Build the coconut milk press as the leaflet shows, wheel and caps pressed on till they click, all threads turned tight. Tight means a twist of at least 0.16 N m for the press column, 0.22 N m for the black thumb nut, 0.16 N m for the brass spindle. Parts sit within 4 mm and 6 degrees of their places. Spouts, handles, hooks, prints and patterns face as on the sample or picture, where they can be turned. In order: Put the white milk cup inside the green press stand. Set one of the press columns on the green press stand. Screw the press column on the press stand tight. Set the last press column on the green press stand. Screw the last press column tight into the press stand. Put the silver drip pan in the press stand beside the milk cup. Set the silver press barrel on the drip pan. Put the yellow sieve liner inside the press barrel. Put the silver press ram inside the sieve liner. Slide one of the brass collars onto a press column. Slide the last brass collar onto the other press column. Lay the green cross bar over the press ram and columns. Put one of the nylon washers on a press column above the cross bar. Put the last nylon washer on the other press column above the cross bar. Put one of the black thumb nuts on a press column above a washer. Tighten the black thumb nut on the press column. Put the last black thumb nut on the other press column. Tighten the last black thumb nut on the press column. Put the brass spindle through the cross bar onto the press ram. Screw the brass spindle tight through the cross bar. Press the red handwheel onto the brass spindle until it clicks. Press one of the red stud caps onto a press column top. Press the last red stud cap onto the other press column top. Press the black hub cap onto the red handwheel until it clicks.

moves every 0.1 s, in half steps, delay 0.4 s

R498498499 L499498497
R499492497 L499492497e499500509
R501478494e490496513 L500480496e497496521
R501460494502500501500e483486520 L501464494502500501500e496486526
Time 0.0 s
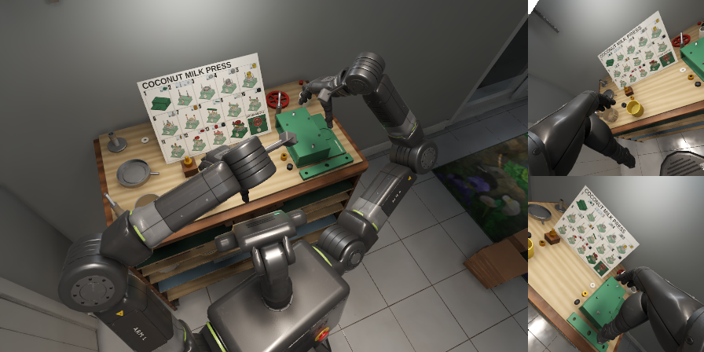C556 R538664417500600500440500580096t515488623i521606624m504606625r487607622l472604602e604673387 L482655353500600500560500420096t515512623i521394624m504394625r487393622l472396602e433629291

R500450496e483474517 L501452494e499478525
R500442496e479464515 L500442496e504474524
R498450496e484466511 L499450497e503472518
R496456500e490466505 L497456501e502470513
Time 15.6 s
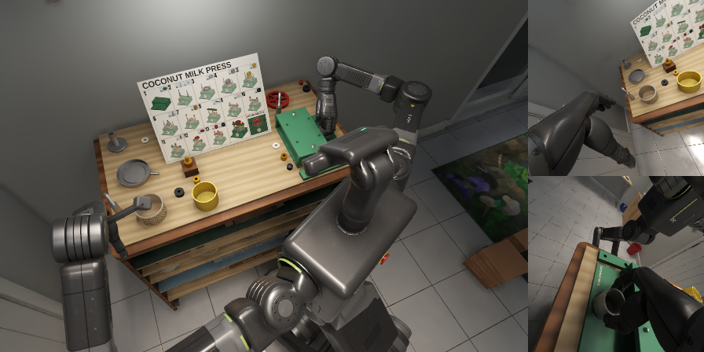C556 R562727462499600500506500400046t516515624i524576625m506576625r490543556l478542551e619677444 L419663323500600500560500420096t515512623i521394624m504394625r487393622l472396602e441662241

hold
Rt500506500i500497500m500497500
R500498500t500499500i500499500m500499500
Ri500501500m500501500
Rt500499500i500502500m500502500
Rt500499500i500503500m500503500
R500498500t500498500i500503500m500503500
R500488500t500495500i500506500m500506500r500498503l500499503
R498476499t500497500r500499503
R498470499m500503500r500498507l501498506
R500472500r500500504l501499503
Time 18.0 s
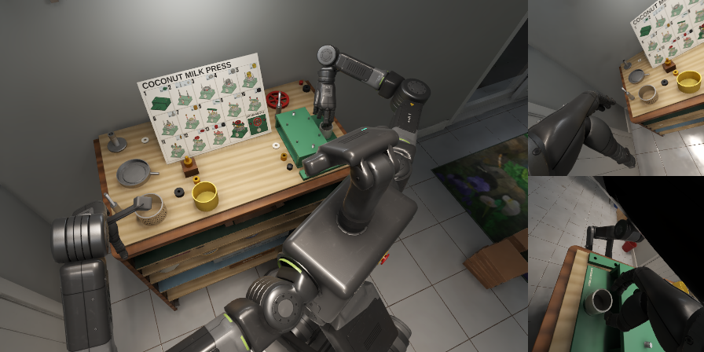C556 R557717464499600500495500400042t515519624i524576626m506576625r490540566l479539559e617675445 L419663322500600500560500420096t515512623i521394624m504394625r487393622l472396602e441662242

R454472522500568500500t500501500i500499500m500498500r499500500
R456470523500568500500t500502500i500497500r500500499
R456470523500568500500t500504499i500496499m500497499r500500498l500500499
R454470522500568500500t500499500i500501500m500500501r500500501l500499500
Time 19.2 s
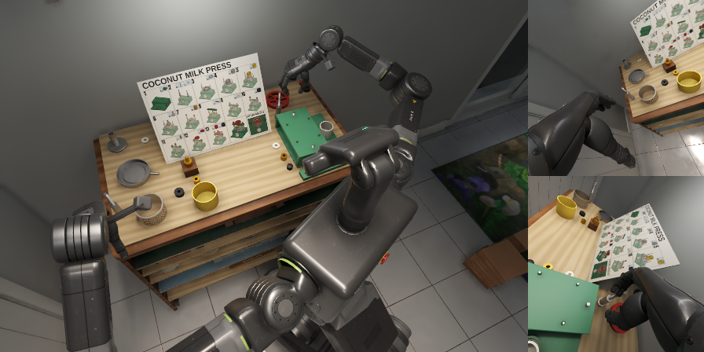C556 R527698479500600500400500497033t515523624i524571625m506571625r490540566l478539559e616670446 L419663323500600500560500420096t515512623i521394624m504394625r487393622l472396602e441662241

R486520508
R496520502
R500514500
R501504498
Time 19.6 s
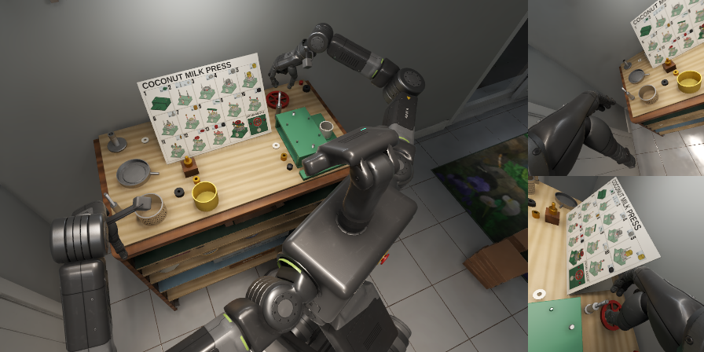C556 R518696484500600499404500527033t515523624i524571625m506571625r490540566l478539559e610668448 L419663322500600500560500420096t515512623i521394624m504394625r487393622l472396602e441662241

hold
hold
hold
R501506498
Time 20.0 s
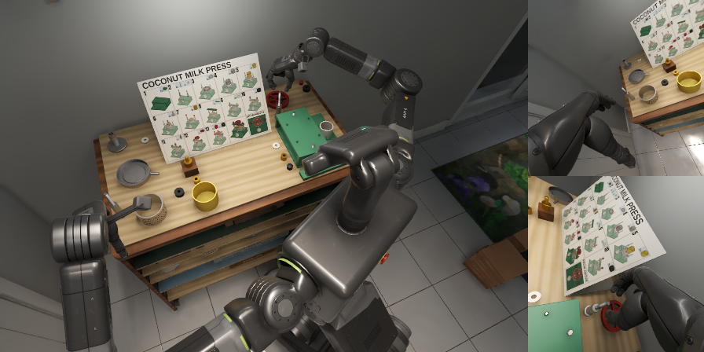C556 R516700485500600500404500529033t515523624i524571625m506571625r490540566l478539559e608669449 L419663323500600500560500420096t515512623i521394624m504394625r487393622l472396602e441662241

R501518498
R501536498
R501550498
R500558500
R502562501
R502560501
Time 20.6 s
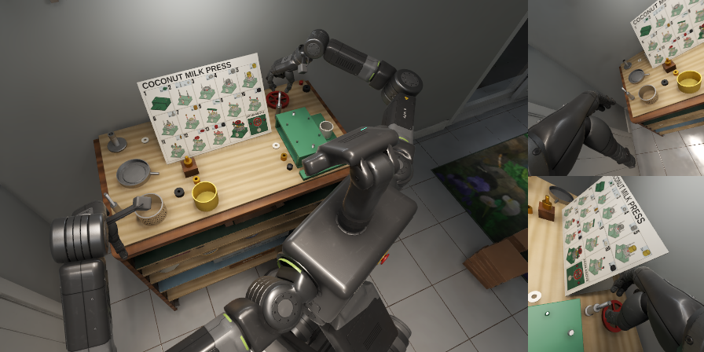C556 R516702484500600500404500529033t515523624i524571625m506571625r490540566l478539559e609670448 L419663323500600500560500420096t515512623i521394624m504394625r487393622l472396602e441662241

R500554500
R501540498
R501524498e503500499
R500510500
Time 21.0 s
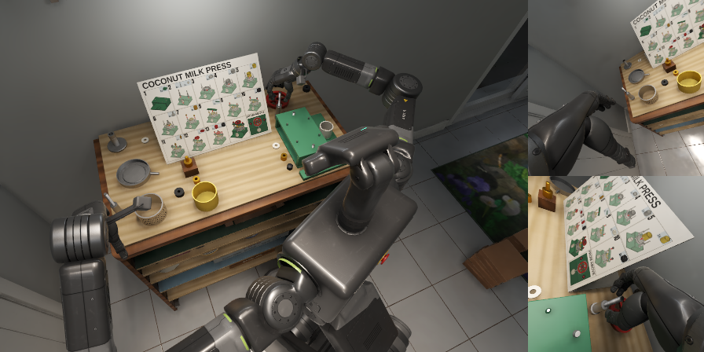C556 R516716484500600500404500529033t515523624i524571625m506571625r490540566l478539559e611674448 L419663323500600500560500420096t515512623i521394624m504394625r487393622l472396602e441662241

R500502500
hold
hold
hold
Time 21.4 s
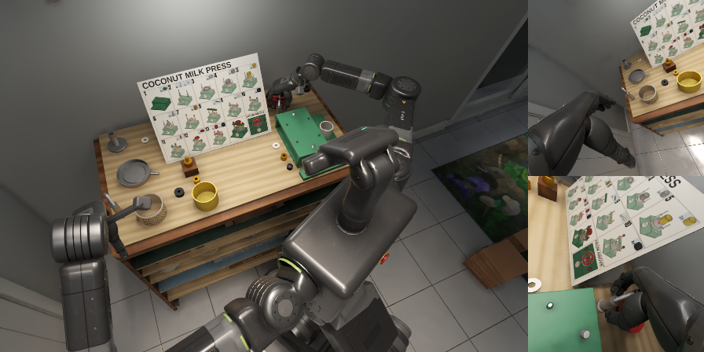C556 R516723484500600500404500529033t515523624i524571625m506571625r490540566l478539559e611675448 L419663323500600500560500420096t515512623i521394624m504394625r487393622l472396602e441662241

Rt500506500i500496500m500496500
R500500500
Ri500496500m500496500
Rt500505500i500496500m500496500
Rt500504500i500496500m500496500
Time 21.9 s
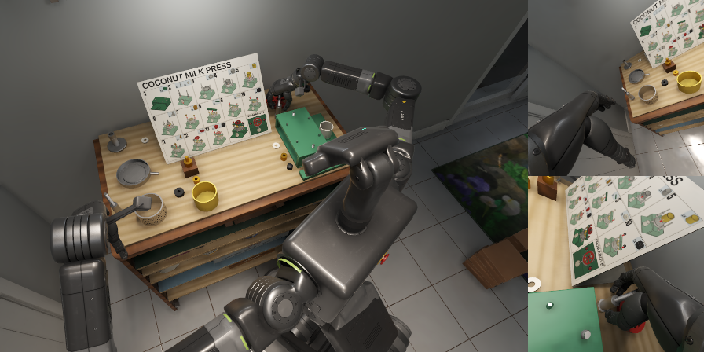C556 R516724484500600500404500529032t515524624i524570625m506571625r490540566l478539559e611675448 L419663323500600500560500420096t515512623i521394624m504394625r487393622l472396602e441662241

Rt500504500i500496500m500496500
Rt500499500i500496500m500495500
Ri500496500m500498500
Rt500505499i500499500
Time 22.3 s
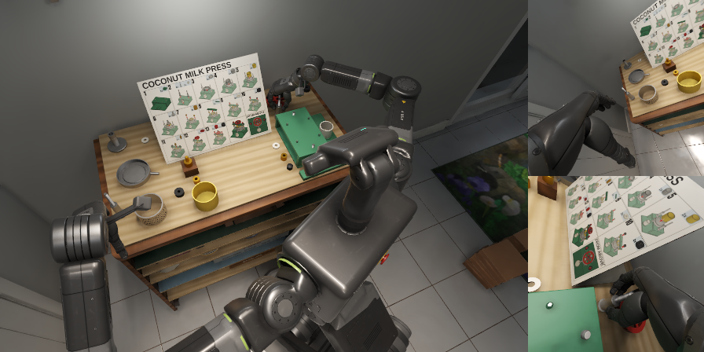C556 R516724484500600500404500529021t515530625i524565625m506566625r490540566l478539559e611675448 L419663323500600500560500420096t515512623i521394624m504394625r487393622l472396602e441662241

Rt501514496i499497499m500497498r500500498l501501498
Rt502522493i499494498m500493497r500500497
Rt502521493i499492497m499492496l501501497
R500496500i499490496m499490496r500500497
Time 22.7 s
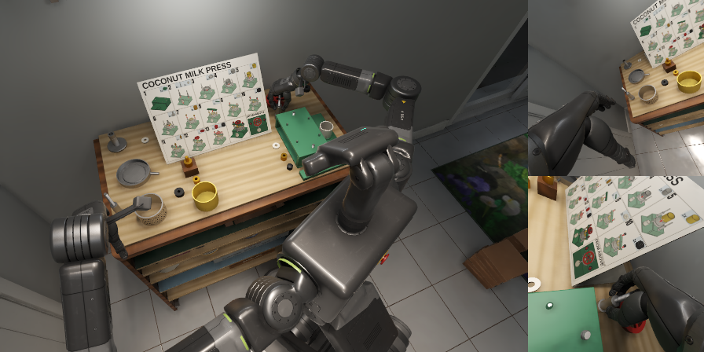C556 R516724484500600500404500529018t515529625i524562625m506563625r490540566l478539559e611675448 L419663323500600500560500420096t515512623i521394624m504394625r487393622l472396602e441662241

R500492500r500500497l501500498
R500482500i498491497l500500498
R502468501502498501500r500500497l500500498
R508446507502484501500
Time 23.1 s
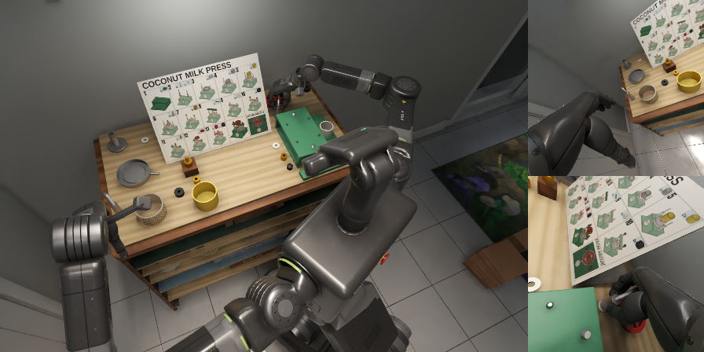C556 R516724484500600500404500529014t516534624i524562625m506563625r490540563l479540557e611675448 L419663323500600500560500420096t515512623i521394624m504394625r487393622l472396602e441662241

R512428514500468500500r500501497l500501498
R515426518500448500500
R515430518501434498500
R511432516500428500500r500501498l500501498
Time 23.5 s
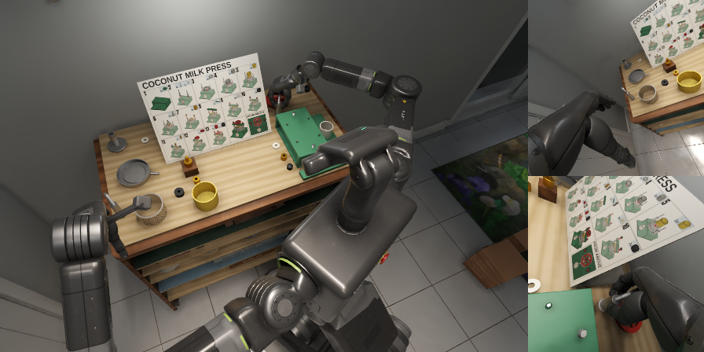C556 R517720485500600500404500527014t516534624i524562625m506563625r490540560l479540554e611674448 L419663323500600500560500420096t515512623i521394624m504394625r487393622l472396602e441662241

R508432514500428500500e425472513
R508438507500432500500e419468510
R504442500501440498500t501518493r499501499e420464505
R505458491501454498500
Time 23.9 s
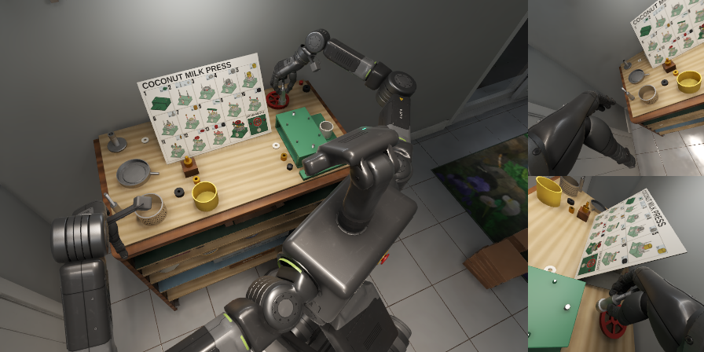C556 R520705489500600500401500487014t516534624i524562625m506563625r490541558l479541553e605672450 L419663323500600500560500420096t515512623i521394624m504394625r487393622l472396602e441662241

R507470485501464498500
R513484478500464500500
R519496469500460500500
R522510460501452498500
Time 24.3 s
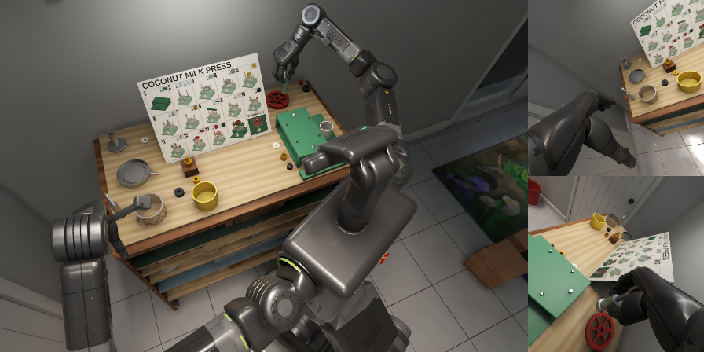C556 R521692490500600500420500440014t516534624i524562625m506563625r490542556l478542551e586664452 L419664323500600499560500420096t515512623i521394624m504394625r487393622l472396602e441662241

R524520452501444498500
R527530446500446500500
R528534445500456500500
R522530460498476499500t500518494r500501500e531514500
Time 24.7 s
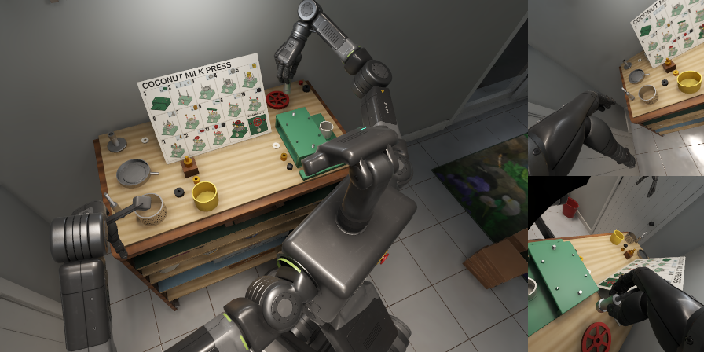C556 R524691484500600501442500419014t516534624i524562625m506563625r490542556l478542551e584665452 L419663323500600500560500420096t515512623i521394624m504394625r487393622l472396602e441662241

R512522479498492499500
R505512491
hold
hold
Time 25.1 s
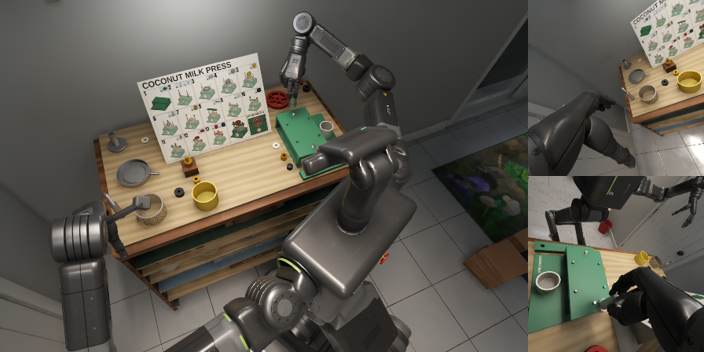C556 R529698474500600501470501405014t516534624i524562625m506563625r490542556l478542551e589669452 L419663323500600500560500420096t515512623i521394624m504394625r487393622l472396602e441662241

hold
hold
hold
hold
hold
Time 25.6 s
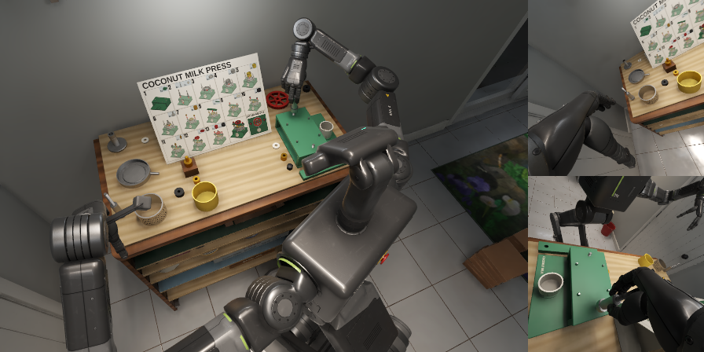C556 R530700472500600500471500404014t515534624i524562625m506563625r490543556l478542551e592670452 L419663323500600500560500420096t515512623i521394624m504394625r487393622l472396602e441662242

R502502501499500502500
R503508502
R505510503497500501500
R503508502497500501500
R503508499
R501510498
R501508498
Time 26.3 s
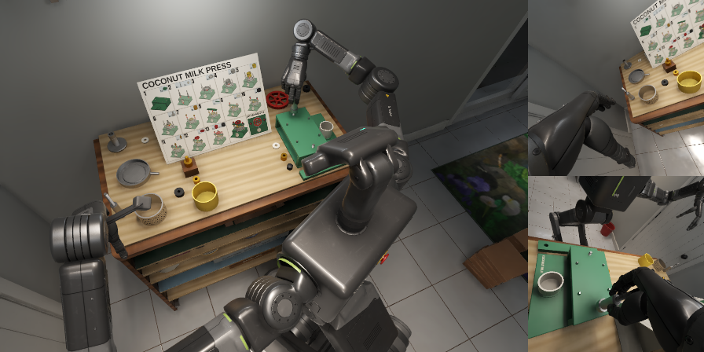C556 R530702473500600499471499404014t515534624i524562625m506563625r490543556l478542551e592671452 L419663323500600500560500420096t515512623i521394624m504394625r487393622l472396602e441662242

R501506498
hold
hold
hold
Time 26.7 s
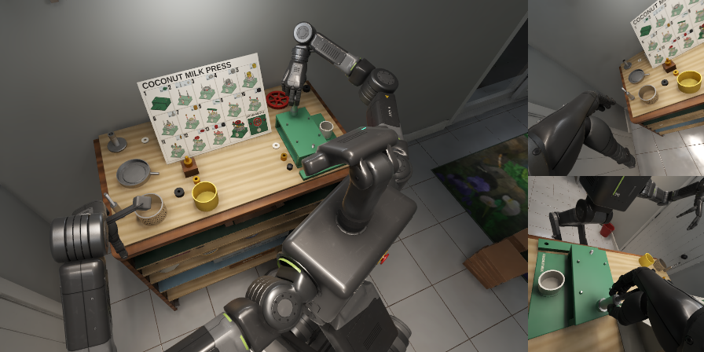C556 R530705473499600498471498404014t515534624i524562625m506563625r490543556l478542551e592672452 L419663323500600500560500420096t515512623i521394624m504394625r487393622l472396602e441662241

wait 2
R501500498502512501500t500518493i498490496m500489495
R499500497503528499500
R499500497503560499500
R501500498501590498500e587500483
R501500498500606500500
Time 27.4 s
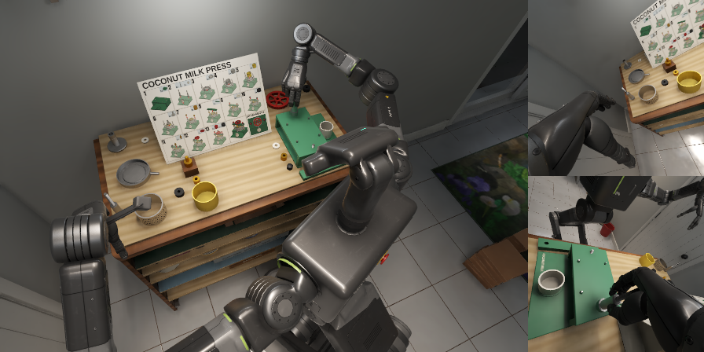C556 R530705473499600499470498405014t515534624i524562625m506563625r490543556l478542551e593672452 L419663323500600500560500420096t515512623i521394624m504394625r487393622l472396602e441662241

R500500500499608502500
R502500501499606502500
R502500501499604502500
R500500500500602500500
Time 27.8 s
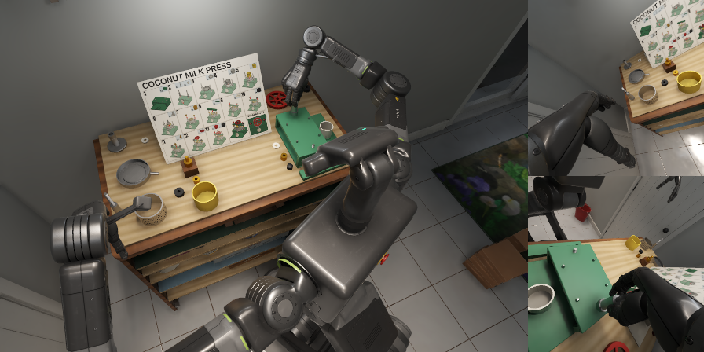C556 R531705472501600500427501432014t514533624i523561624m506562625r490543556l478542551e609672448 L419663322500600500560500420096t515512623i521394624m504394625r487393622l472396602e441663242

R500500500500596500500
R502500501500594500500
R501500503499594502500e499490502
R501500503500598500500
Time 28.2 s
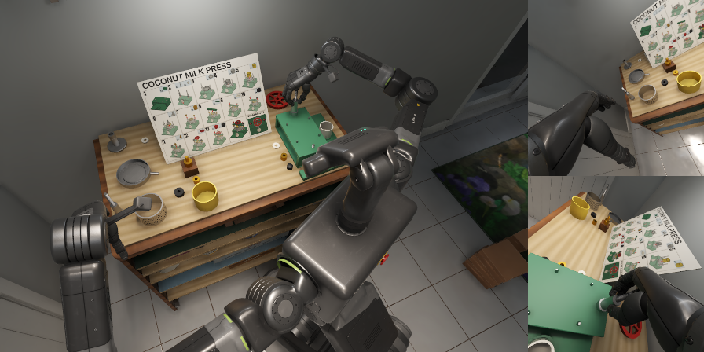C556 R531705472500600500400500494014t514533624i523561624m506562625r490543556l478542551e622673443 L419663322500600500560500420096t515512623i521394624m504394625r487393622l472396602e441663242

R502500501500602500500
R502500501500608500500
R501500503498608499500
R501500503498608499500t502519494i498491498e408486533
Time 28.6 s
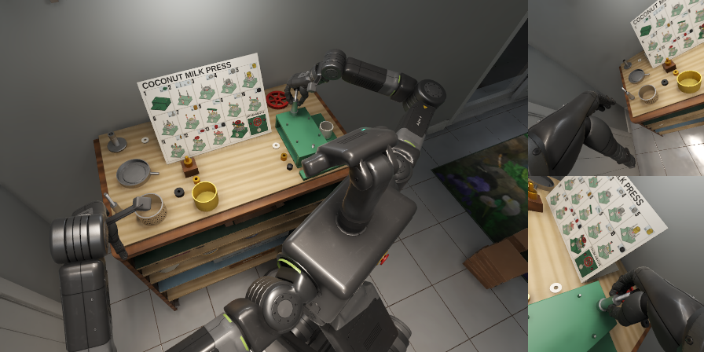C556 R530705472500600500420500560014t514533624i523561624m506563625r490543556l478542551e626672441 L419663322500600500560500420096t515512623i521394624m504394625r487393622l472396602e441662241

R503500502500608500500e403478526
R503500499500604500500e413454517
R503502499498594499500e425424501
R504500500498586499500e436416494
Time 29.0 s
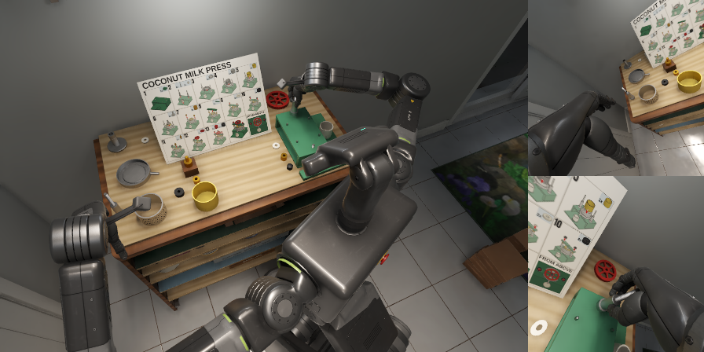C556 R530705472500600500496500600014t514533624i523561624m506562625r490543556l478542551e607670449 L419664322500600500560500420096t515512623i521394624m504394625r487393622l472396602e441662241

R504500500498580499500e443430489
R504500500498578499500e444444488
R505500499500556500500e461466491
R504500498500526500500
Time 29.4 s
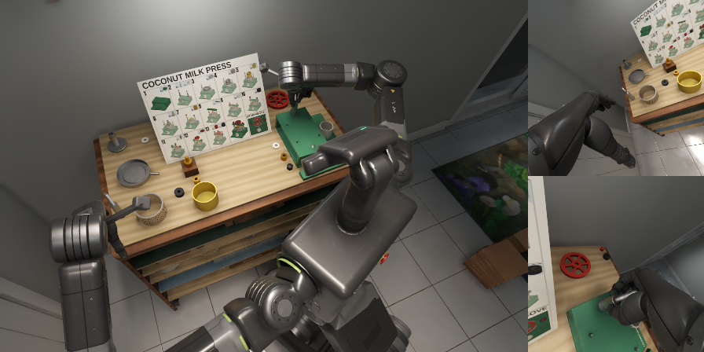C556 R529705472499600500557500582014t515533624i523561625m506562625r490543556l478542551e594660451 L419663323500600500560500420096t515512623i521394624m504394625r487393622l472396602e441662242

hold
hold
R503496499500500500500
hold
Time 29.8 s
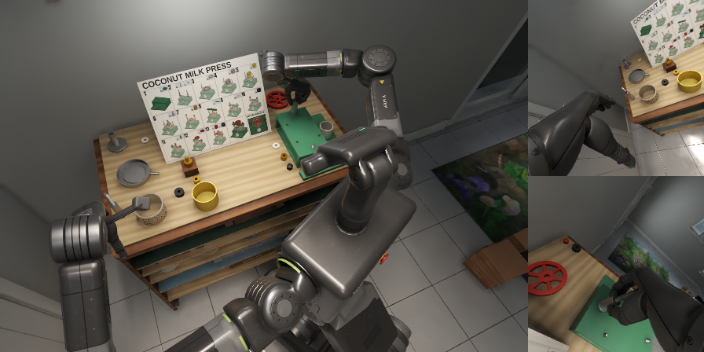C556 R530705472500600501591500541014t515533624i523561625m506562625r490543556l478542551e583648449 L418664323500600500560500420096t515512623i521394624m504394625r487393622l472396602e441662241

hold
hold
hold
R503496499500500500500
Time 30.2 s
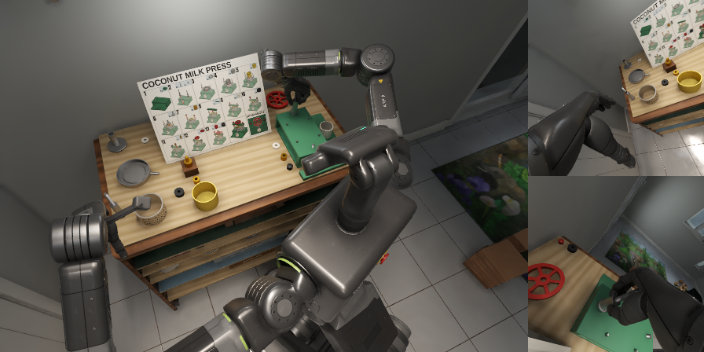C556 R530705472500600501592499538014t515533624i523561625m506562625r490543556l478542551e582648449 L419664323500600500560500420096t515512623i521394624m504394625r487393622l472396602e442662241

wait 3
R503500499499494502500t501514496i499494498m500494498
R503502499496486502500t500503499i500499499m500499499e509488496
R504502498496472502500t500499500i500501500m500501500
R504502498499456502500t500499500i500501500m500502500e528488496
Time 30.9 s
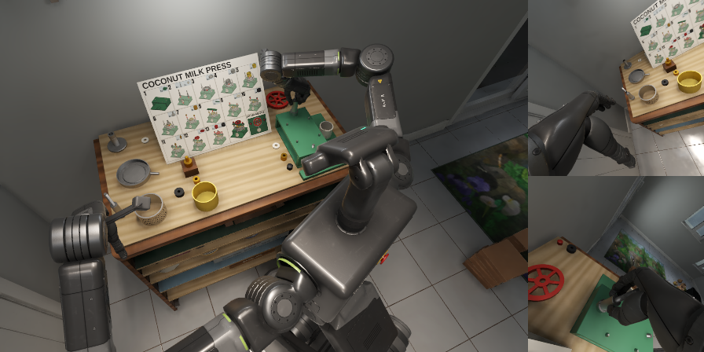C556 R530705472501600502593498537014t515533624i523561625m506562625r490543556l478542551e581648449 L418664323500600500560500420096t515512623i521394624m504394625r487393622l472396602e441662241

R503500499500430500500t499498500i500502500m500502500
R503500499500404500500t499498500i500502500m500503500
R503500499499394502500t499498500i500503500
R503498499500392500500i500501500m500501500
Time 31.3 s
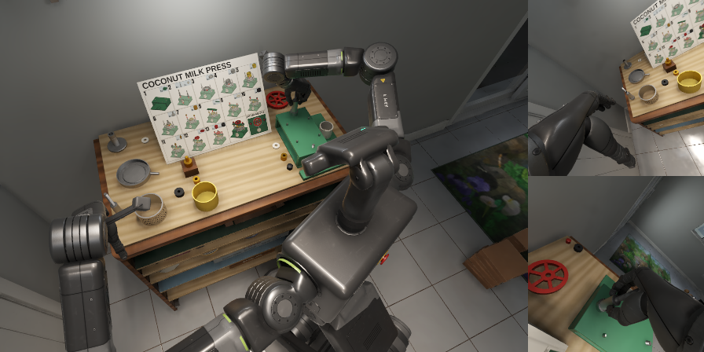C556 R530705472500600500586500551017t516531625i523562625m506563625r490543556l478542551e583646448 L419664322500600500560500420096t515512623i521394624m504394625r487393622l472396602e441662241

R503498499502392501500t500498500i500501500r500498503l500499503
R503498499500392500500r500497504
R502498501500392500500r500498506l501498506e593548474
R502498501499398502500
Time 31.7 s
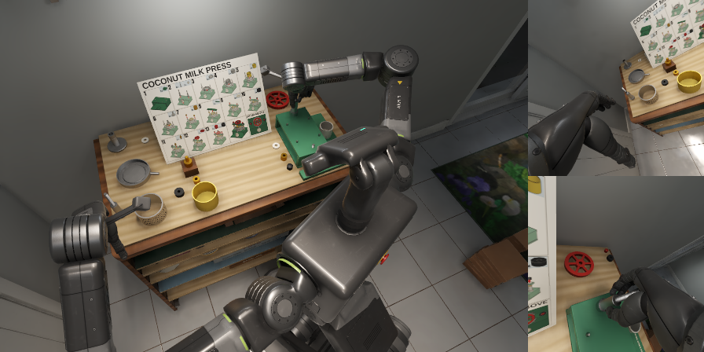C556 R530706472500600500523500597022t515529625i523565625m506566625r490543556l478542551e603650447 L419663322500600500560500420096t515512623i521394624m504394625r487393622l472396602e441662241

R500498500499404502500l500500503
R501500503501406503500m501500501r500500502l500500502
R501500503501410503500r500500502l500500502
R501498503500412500500r500500502
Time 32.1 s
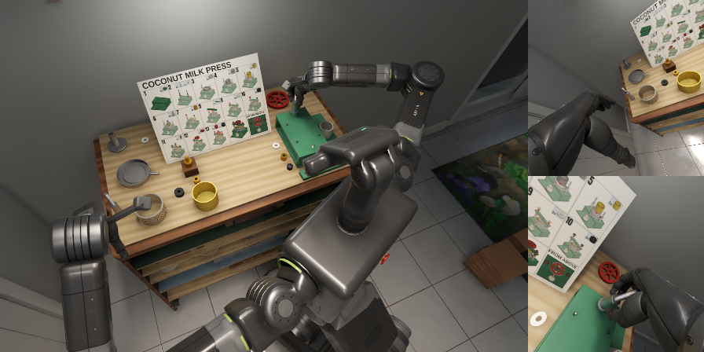C556 R530705472501600500447501585024t515527625i523566625m506566625r490540562l479539556e622660442 L419663322500600500560500420096t515512623i521394624m504394625r487393622l472396602e442662241

R499498502500412500500r500500502
R498498503500410500500l501500501
R499498502500406500500e455496524
R499498502500402500500
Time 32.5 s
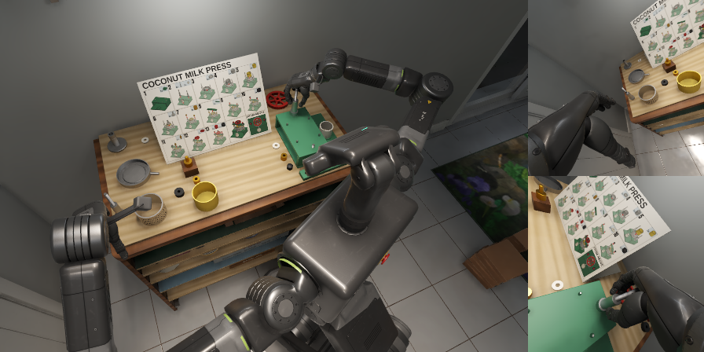C556 R531706472500600500408500540024t515527625i523566625m507566626r490540564l478539558e627665440 L419663322500600500560500420096t515512623i521394624m504394625r487393622l472396602e442662241

R499500502500396500500
R497500501500392500500
R498500499500392500500
R498498499500402500500e405488518
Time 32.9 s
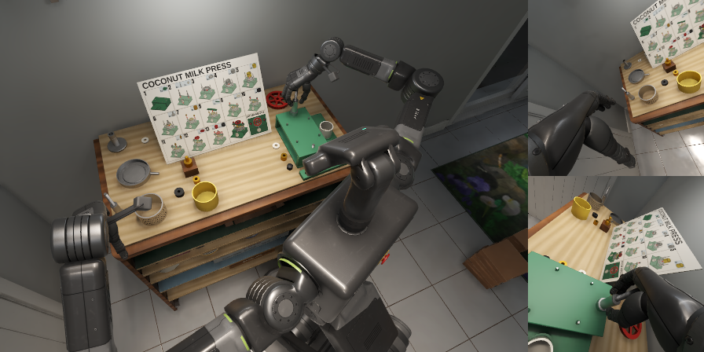C556 R531705472500600500404500474024t515527625i523566625m507566626r490540566l479539560e621664443 L419663322500600500560500420096t515512623i521394624m504394625r487393622l472396602e441662241

R498498499500414500500
R500498500503444499500e446488505
R503498499503476499500
hold
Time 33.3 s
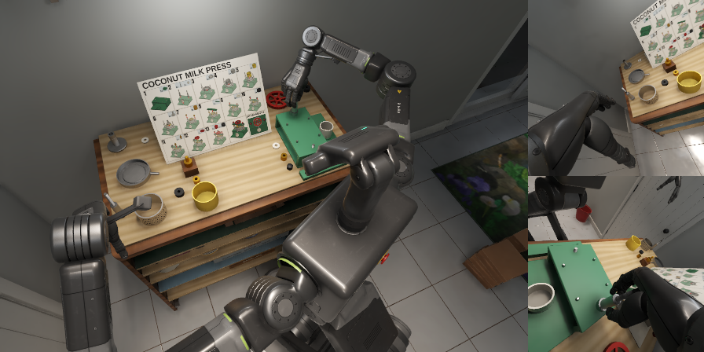C556 R530706472500600499458499409024t515527625i523566625m507566626r490540566l479539560e597662451 L419663323500600500560500420096t515512623i521394624m504394625r487393622l472396602e441662241

R503500499500500500500
Rt500502500m500498500
R500500500500504500500t500506500i500496500m500494500
R501498498500508500500
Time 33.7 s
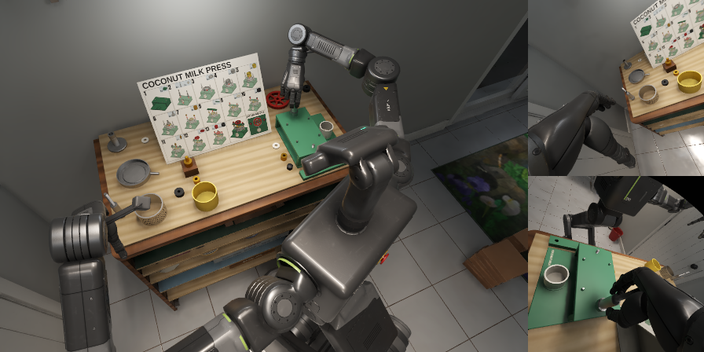C556 R530705473500600500483500402024t515527625i523566625m507566626r490540566l479539560e590660451 L419663323500600500560500420096t515512623i521394624m504394625r487393622l472396602e441662241

R501498498500520500500t500506499i500496500m500497499
R503498499500536500500t500503499i500499500m499498499
R504498500500564500500t502512496i500497498m499494497r500500499l500500499
R503498499500590500500t503517495i499494498m499491497r500500497l500500497e587502483
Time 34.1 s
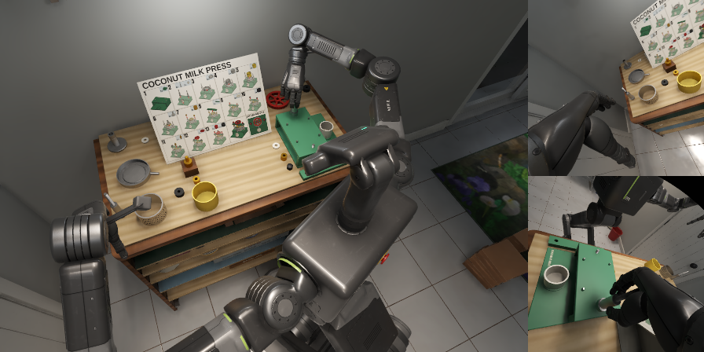C556 R530706473500600500481500402018t515530625i523564625m507563626r490540566l479539560e590660451 L419663323500600500560500420096t515512623i521394624m504394625r487393622l472396602e442662241

R503498499500604500500t504517494i499493497m500491496
R504496498500608500500t504518494i498491498m500490496r500500497
R502496497499606502500t504520493i498490497r500500497l501501498
R502498497501602503500m499489495l501501498
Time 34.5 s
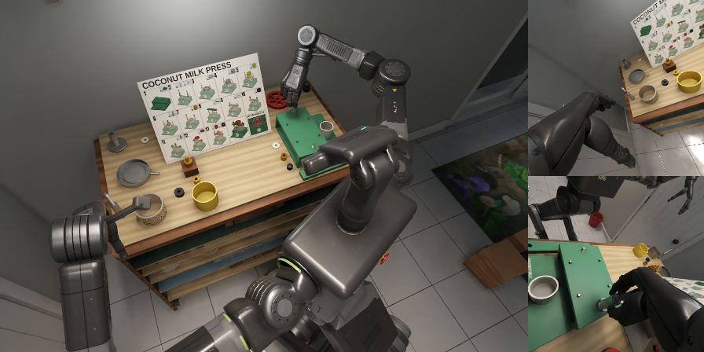C556 R530706473500600500447500415015t514532624i524563625m506562625r490540565l479539559e598662450 L419664323500600500560500420096t515512623i521394624m504394625r487393622l472396602e442662241

R502498497502598501500r500500497l501501498
R500498496500594500500r500501497l500500498
R499498497500592500500e523500486
R499498497500590500500r500501497l500500498
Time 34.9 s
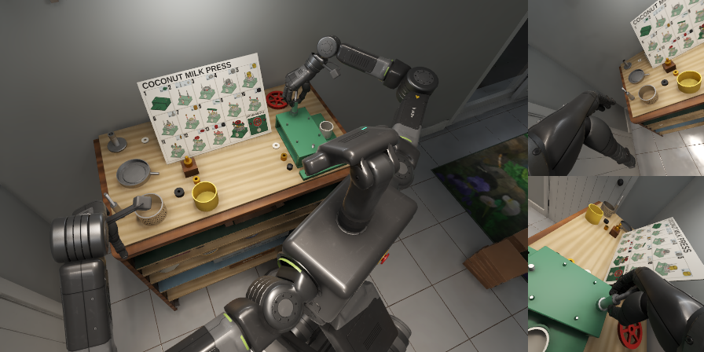C556 R530706472501600500401501487014t514533624i524562625m506561625r490540561l479540555e621665443 L419663323500600500560500420096t515512623i521394624m504394625r487393622l472396602e441662241

R499498497500590500500
R498498499500596500500
R498498499501600498500t505520493r500501499l500501499e452466522
R498498499501604498500
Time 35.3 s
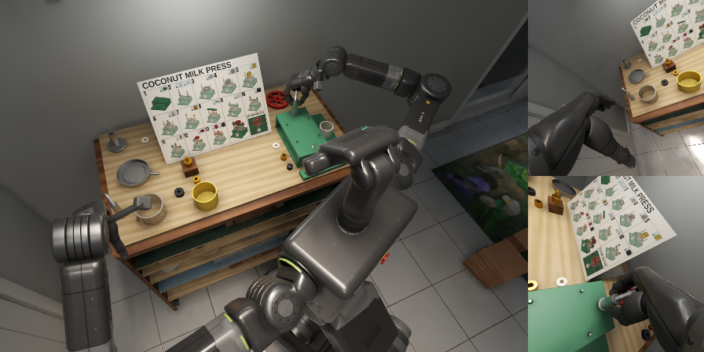C556 R531706472500600499415501552013t514534624i524563625m506561625r490541558l479540553e627666440 L419663323500600500560500420096t515512623i521394624m504394625r487393622l472396602e441662241

R498498499501606498500
R497498501501610498500e398452525
R499498502501610498500
R499498502499610497500e394466513
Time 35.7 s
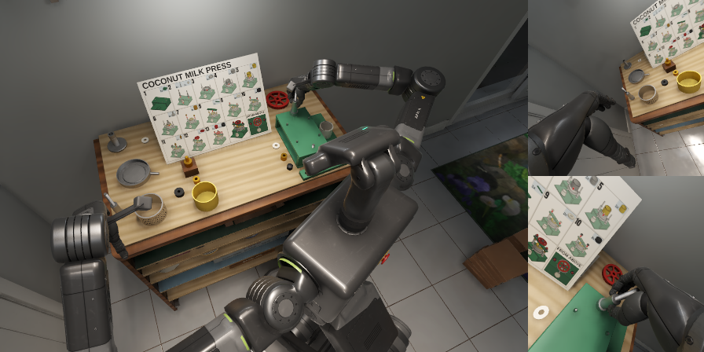C556 R530706472500600499462501593013t514534624i524563625m506561625r490542557l478541552e621662443 L419663323500600500560500420096t515512623i521394624m504394625r487393622l472396602e441662241

R499498502499610497500e397460504
R499498502499600497500e413456494
R501498503501586498500e430470493
R501496503501560498500
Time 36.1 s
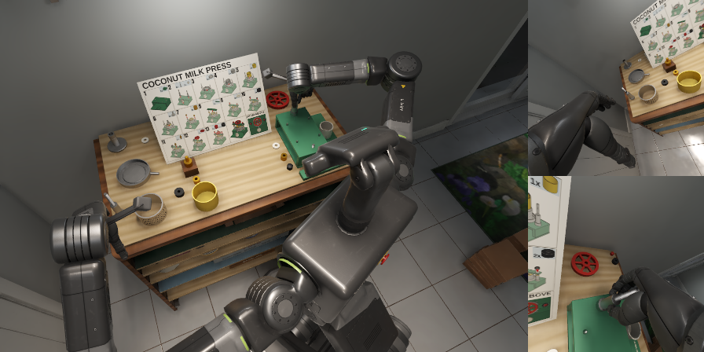C556 R530706472499600499550501587013t514533624i524562625m505561625r490542556l478541552e597652449 L419663322500600500560500420096t515512623i521394624m504394625r487393622l472396602e441662241

R502496501501528498500e479492497
hold
hold
Rt504513496i499493498m500494498r499501499l500501499
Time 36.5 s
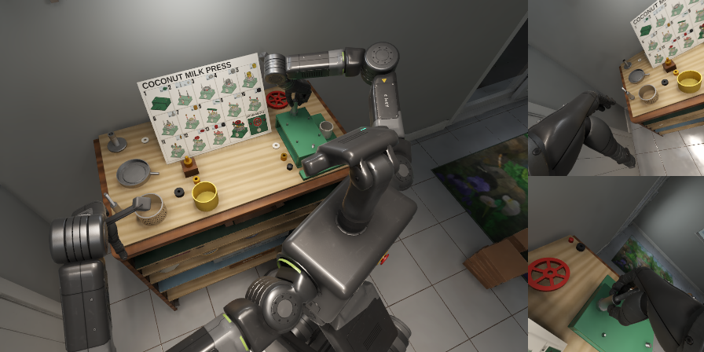C556 R530706472500600500591500542013t514533624i524562625m505561625r490542556l478541552e582646448 L419664322500600500560500420096t515512623i521394624m504394625r487393622l472396602e441662241

R502498501498496499500t502506498i499497499m500497499r500501500
R502498501500490500500t499500500i500501500m500500499r500499500l500499500
R502498501500476500500t500499500m500501500r500499500l500499501
R502498501500458500500t500499500i500501500m500502500
R503498502500430500500t500498500i500502500m500502500e550496498
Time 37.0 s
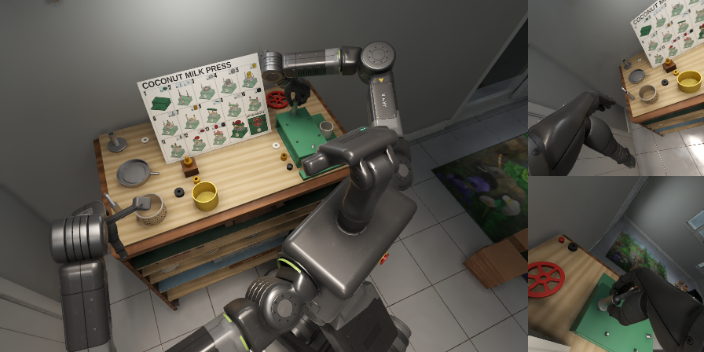C556 R530706472500600500592500539013t514533624i524562625m505561625r490542556l478542551e582645448 L419663322500600500560500420096t515512623i521394624m504394625r487393622l472396602e441662241

R503498499499404502500t500498500i500503500m500503500
R504498498499394502500i500502500
R504500498500392500500t500498500i500499500r500500501l501500501e601528491
R503500499500392500500i500499500r500500502l500500503
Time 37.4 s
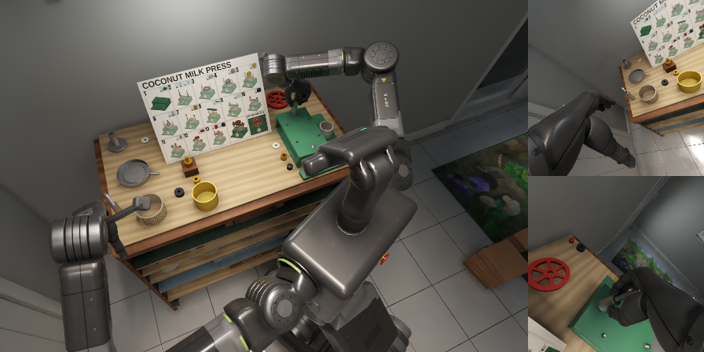C556 R530706472500600500583500555018t514531624i524564625m505563625r490542556l478541552e585645448 L419663322500600500560500420096t515512623i521394624m504394625r487393622l472396602e441662241

R502498501500394500500t501499500m501501500r500499506l501498505
R502498501500394500500r500499504l500499503
R502498501500396500500l500500503
R502500501499402502500r500500502l500500502
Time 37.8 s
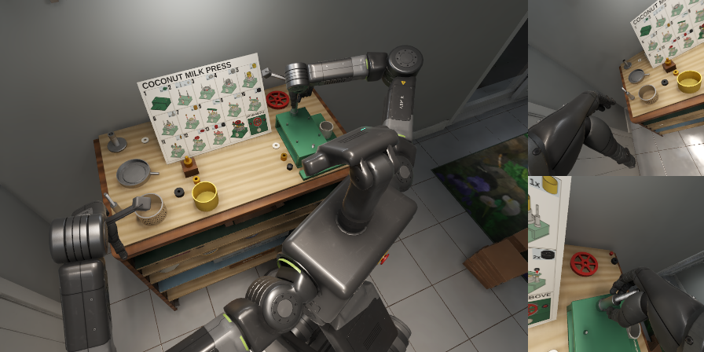C556 R530706472500600500513500599022t514528624i524566625m505565625r490542557l478541552e609651445 L419663322500600500560500420096t515512623i521394624m504394625r487393622l472396602e441662241

R502500501499406502500
R501500503499412502500r500500502
R501500503499412502500r500500502l501500501
R501498503500412500500r500500502
